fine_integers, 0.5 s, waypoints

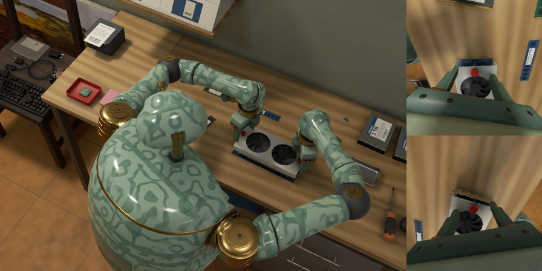R 551 -129 80, 0 0 -100, -67 -74 0, 70. L 489 76 81, -1 0 -100, 100 2 -1, 70. Base. Camera -265 -467 1419, 40 39 -83, 73 -69 2
55136,-12932,7963,-29265,11364,-34,7016,48911,7600,8122,-21954,-22424,143,7027,0,0,0

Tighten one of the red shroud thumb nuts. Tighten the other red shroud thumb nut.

52827,-18057,14389,-29263,11357,-47,7016,46787,12881,14417,-21948,-22433,127,7027,9,-5,0
